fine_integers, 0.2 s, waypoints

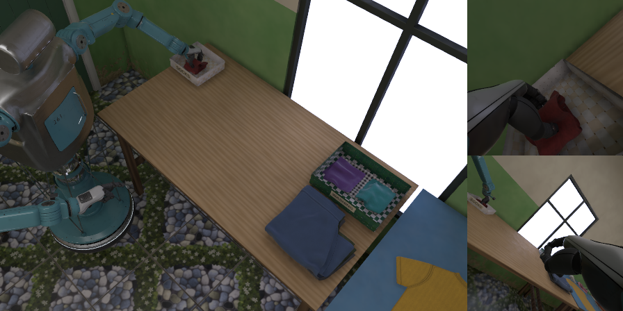R 445 -230 213, 34 42 -84, 52 65 55, 0, tips 33 78 94, 29 110 122, 6 40 64. L 371 710 35, 3 7 -100, -33 -94 -8, 32, tips 15 -23 124, 21 -70 125, 4 -70 125. Base. Camera 1068 -790 1538, -17 55 -82, 94 34 3
44515,-22990,21301,9405,26793,7953,0,3308,7790,9437,2903,10965,12158,581,3993,6360,37109,71013,3520,-30203,5191,-187,3217,1497,-2295,12444,2130,-6985,12506,404,-7039,12493,0,0,0

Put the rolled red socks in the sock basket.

44537,-22974,21305,9405,26793,7952,2,3307,7784,9433,2904,11000,12165,584,3994,6349,37205,71278,3521,-30482,5234,-96,1476,1650,-3958,12039,2030,-6138,12305,404,-6644,12341,3,5,-3
